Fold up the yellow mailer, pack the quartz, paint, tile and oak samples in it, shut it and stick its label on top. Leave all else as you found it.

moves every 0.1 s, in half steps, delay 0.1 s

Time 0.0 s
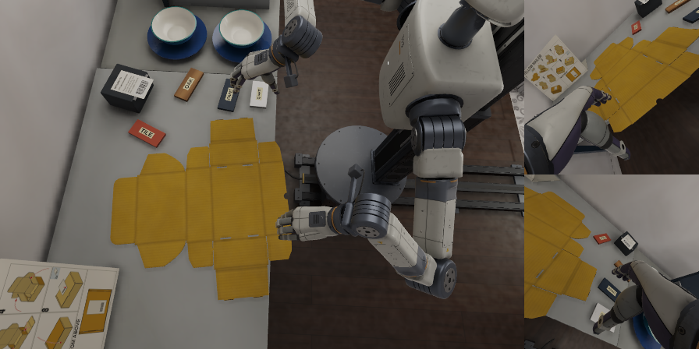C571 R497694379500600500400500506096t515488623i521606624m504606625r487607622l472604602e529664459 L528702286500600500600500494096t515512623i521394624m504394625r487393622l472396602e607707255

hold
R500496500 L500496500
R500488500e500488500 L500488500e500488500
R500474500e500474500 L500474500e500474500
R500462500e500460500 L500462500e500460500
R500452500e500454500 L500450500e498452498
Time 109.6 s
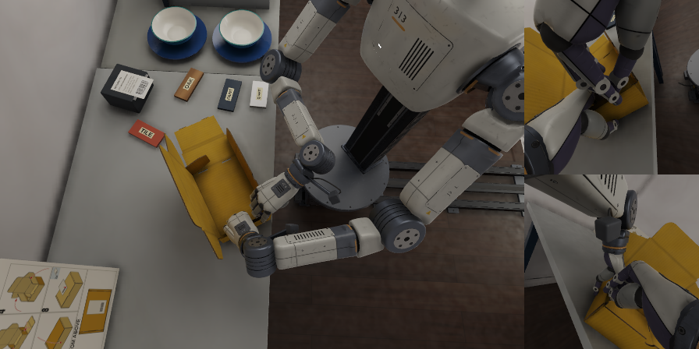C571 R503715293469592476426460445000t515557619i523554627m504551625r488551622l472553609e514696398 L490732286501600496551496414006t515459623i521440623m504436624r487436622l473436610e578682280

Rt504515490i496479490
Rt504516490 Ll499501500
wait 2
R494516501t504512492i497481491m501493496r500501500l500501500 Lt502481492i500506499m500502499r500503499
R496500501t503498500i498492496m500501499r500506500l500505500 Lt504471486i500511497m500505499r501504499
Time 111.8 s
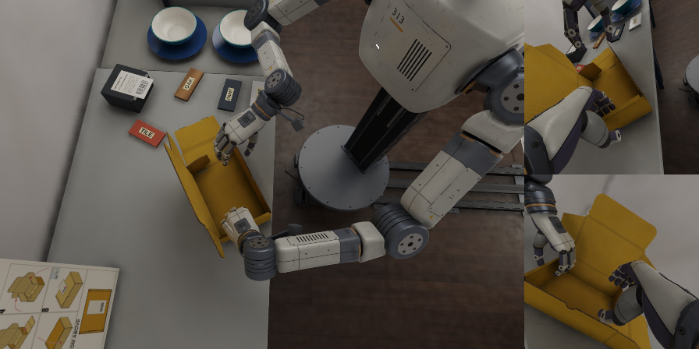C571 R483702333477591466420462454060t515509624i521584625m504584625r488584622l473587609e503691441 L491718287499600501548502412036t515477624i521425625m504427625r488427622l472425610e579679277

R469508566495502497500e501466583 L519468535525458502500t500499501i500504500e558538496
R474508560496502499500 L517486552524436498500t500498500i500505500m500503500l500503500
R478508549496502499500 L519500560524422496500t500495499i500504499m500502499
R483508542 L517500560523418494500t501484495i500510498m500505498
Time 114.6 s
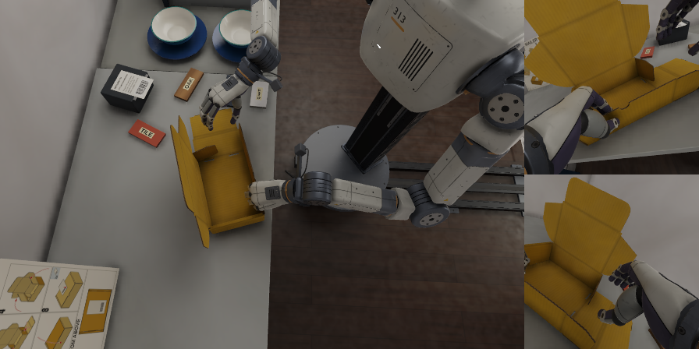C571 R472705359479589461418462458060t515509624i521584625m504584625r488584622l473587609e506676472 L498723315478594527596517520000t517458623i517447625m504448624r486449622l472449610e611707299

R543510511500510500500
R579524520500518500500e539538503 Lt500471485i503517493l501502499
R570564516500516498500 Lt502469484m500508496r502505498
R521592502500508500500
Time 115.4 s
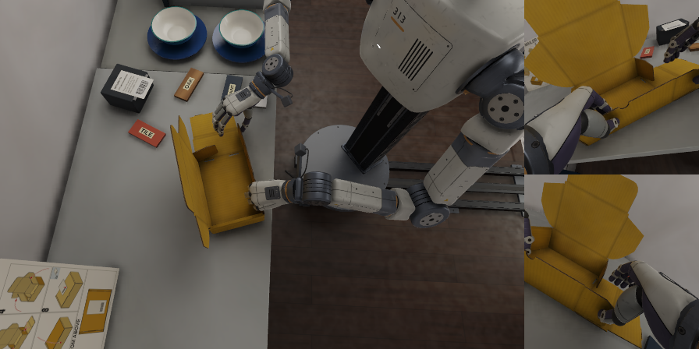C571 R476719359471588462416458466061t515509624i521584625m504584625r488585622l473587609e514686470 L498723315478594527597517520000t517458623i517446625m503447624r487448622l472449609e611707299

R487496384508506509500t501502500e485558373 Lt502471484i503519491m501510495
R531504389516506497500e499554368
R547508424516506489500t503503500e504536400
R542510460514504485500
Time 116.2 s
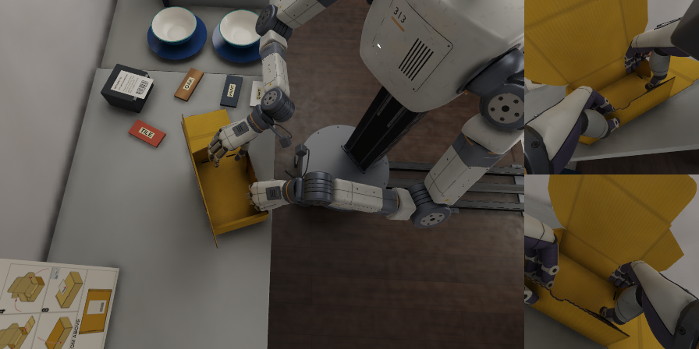C571 R477719336470592473414462465055t514515624i521584625m504584625r488585622l473587609e511698440 L499723315478594527596517520000t519459623i520447625m503448624r488450622l473451609e611707299

R468490534491498497500t504492500
R437472570485494495500t504488500i500504500m500504500r500504500l500503500
R426452599482492491500t501477499i500514500m500515500r500515500l500510497
R441444602483490487500t499484499i500514500l500510497e470408627
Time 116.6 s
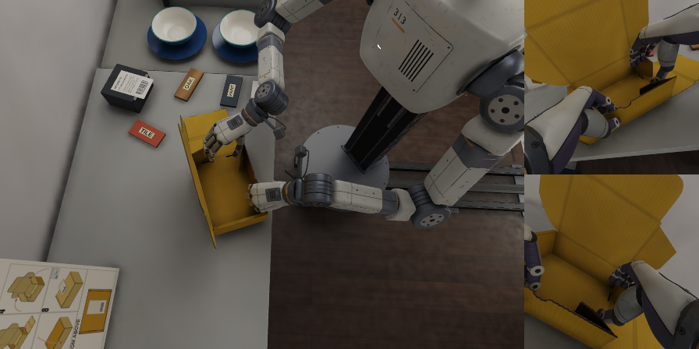C571 R471717341473591468414462465063t518507624i521585625m504585625r488585622l473588609e509694449 L498723314478594527596517521000t521459623i526447625m505448624r488450621l473451609e611707299

R449454580502482477500t497494500r500510499l499508497e454392594 L501514506
R452474551523474467500t497502500e437392548 L501510506
R450486529538468461500m500501500r500501500 L499506504
R455494520545464457500t499502500 L500500502
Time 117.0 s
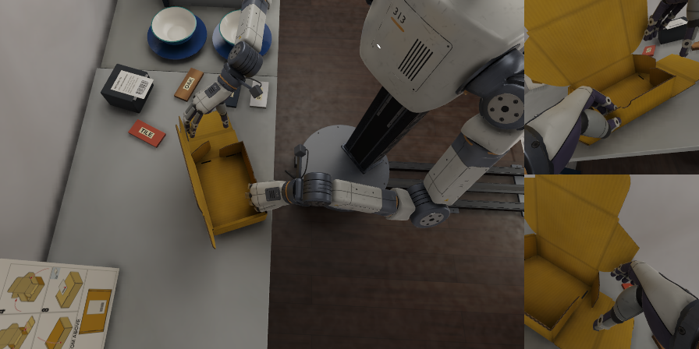C571 R461708357489593466414474455091t516493624i522599625m504599625r487600621l472599605e501675467 L498723314478594527596517521000t521458623i526447625m505448624r488450622l473451609e611707299

R463494519546458459500t500494499i500507499m500507500r500506500l500505497 L501496504
R470496526541454466500m500507500r500507500l500505497 L500494502i494519491
R479500542527450479500r500505500 L498492500500498500500
R485510566509450494500 L496496501500494500500
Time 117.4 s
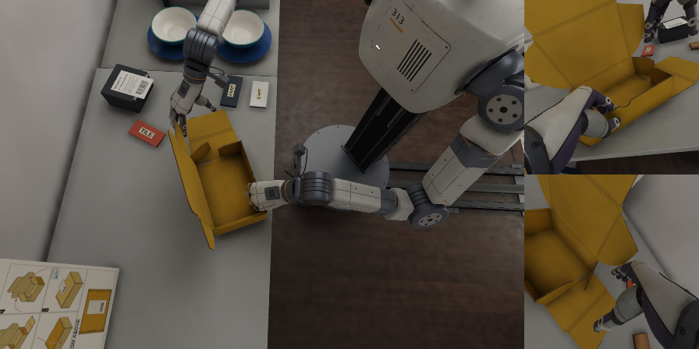C571 R454707363520598497428512432096t515489623i522606624m504604625r487605622l472603603e489663460 L498723314479594527597515521000t521458623i524446625m505448624r488450621l473451609e610708299

R492522591493450505500 L492498501500488500500
R495534609484450513500 L489500504500484500500
R499542618481450518500 L486500502500484500500
R499548620479452520500 L486500501500484500500e488502514
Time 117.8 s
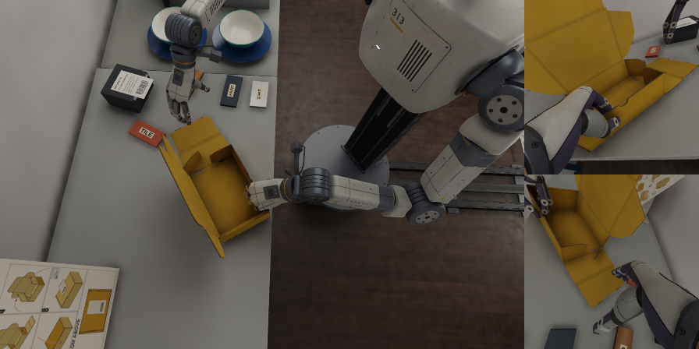C571 R452711379519598503455512411096t515488623i522605625m504606625r487607622l472604602e493658471 L497722315477594526595516527000t520457623i519445625m505448624r488452621l473451609e609708302

R501550620479454520500 L490502500500486500500t499472485i500521490m500508496r500501500e492498501
R500548614479458520500 L494504501e496496491
R500542602481462518500 L496512501e500496490
R498534582484470515500 L498518500e503500495
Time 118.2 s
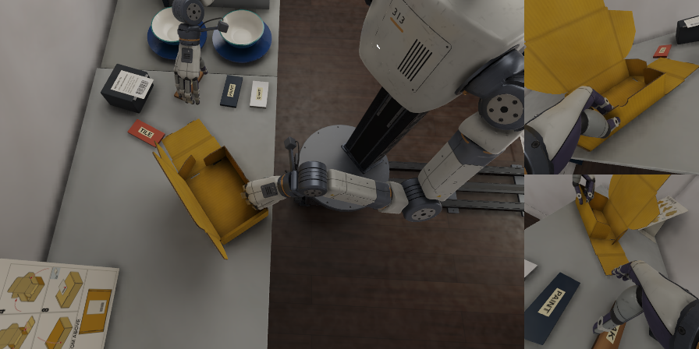C571 R452720402506600493484494401096t515488623i522605625m504606625r487607622l472604602e503650486 L495722315475594524592516535000t520457623i520445625m505448624r488452621l473451609e607708303

R500524555490478510500 L500520500e504502501
R501514528 L500518500500498498500e505502503
L500518500e503502504
R498502498
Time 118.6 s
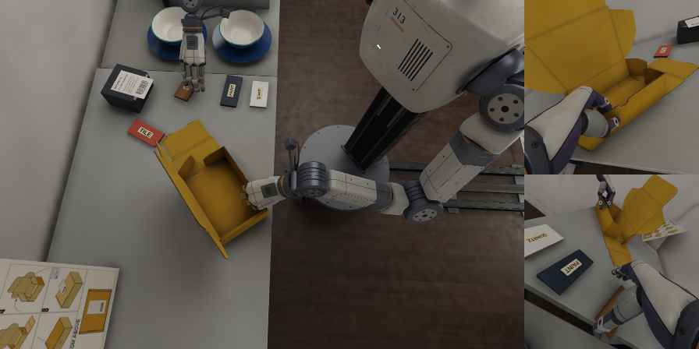C571 R452725414500599486500486401096t515488623i522605625m504606625r487607622l472604602e507647489 L494723315474594524592517535000t520457623i521445625m505448624r488452621l473451609e608708302

R498502498500500500500
R498502498
hold
Lt498472486r500502499
hold
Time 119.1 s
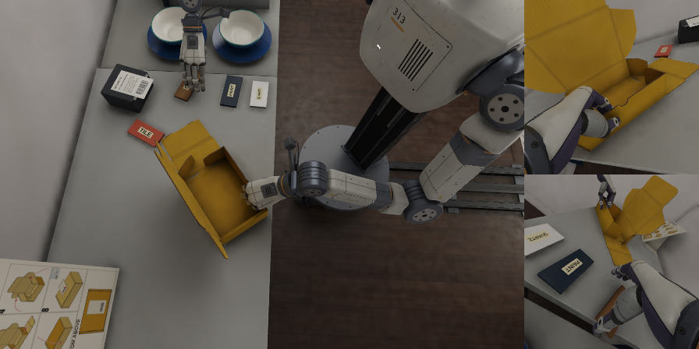C571 R452725414500599486500486401096t515488623i522605625m504606625r487607622l472604602e507647490 L494723315474594523592517536000t520457623i521445625m505448624r487452621l473451609e608708302

hold
Rl500499501
Rt514509502i500507497m500503500
Rt544534499i501514493m500514497r499506498l499501499
Rt558564482i504530482m500526492r498515495l496507496
Rt541584462i505535474m500535484r496528484l492514489 Lt497472485
Rt497584453i504522482m501531481r496527482l490515487
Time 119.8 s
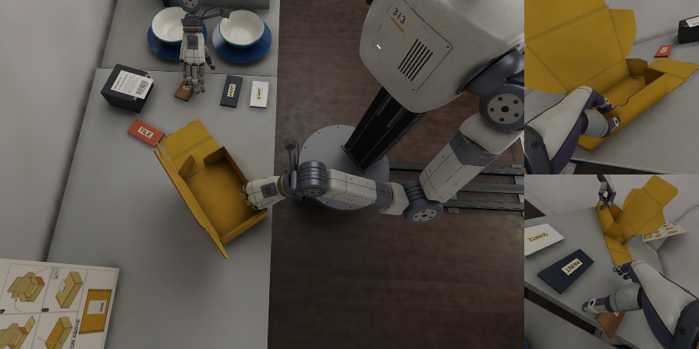C571 R452725414500599486500486401085t560520621i523618618m504621622r486614620l471604602e507647490 L494723315474594523592517536000t520457623i521445625m505448624r487452621l473451609e608708302

Ri502509491m501517487l492513487
Rt483522486i501503496m500509492r499510491
Rt490506498i500503496r500505494
R497500494502500500500t495502500r500503496l499503496
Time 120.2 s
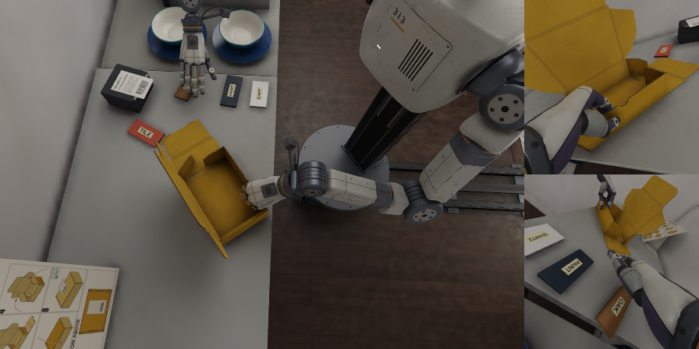C571 R452725414500599486500486401030t560601575i527642599m505652604r483642601l461620590e507647490 L494723315474594523592517536000t520457623i521445625m505448624r487452621l473451609e608708302

R495496458513508496500m500500499
R493488416527518493500m500501498
R489482380537526493500t500501499m500500499
R484478367542528495500
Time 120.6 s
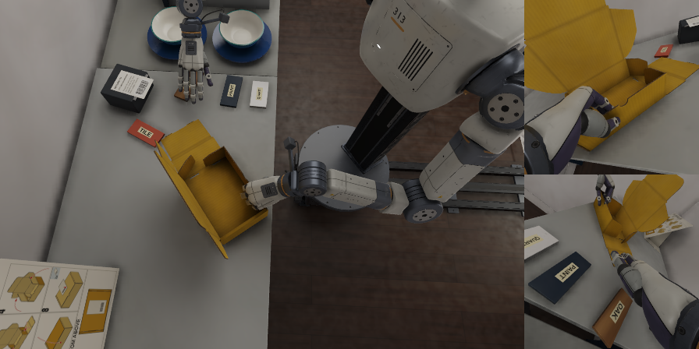C571 R451724407502600494495494400030t555603575i527644597m504654602r483644597l461620589e504650486 L494723315474594523592517536000t520457623i521445625m505448624r487452621l473451609e608708302

R481478361544532494500m500499501
R481480359543536492500
R487482358543544490500t501500500
R499488360543550488500
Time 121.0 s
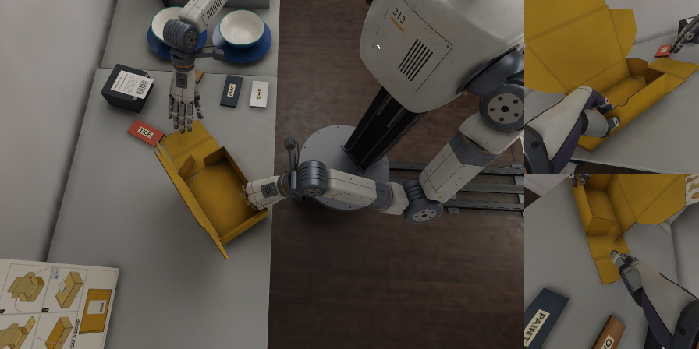C571 R449720382508597521475523406029t556604574i527644596m504653602r483645597l461620589e491662464 L494723315474594523592517536000t520457623i521445625m505448624r487452621l473451609e608708302

R531494377535546490500t499500500 Lt496473485m500509495
R569498400521532492500t497501500
R587502409509528494500t496501500
R580502400502532498500t499500500e504518422
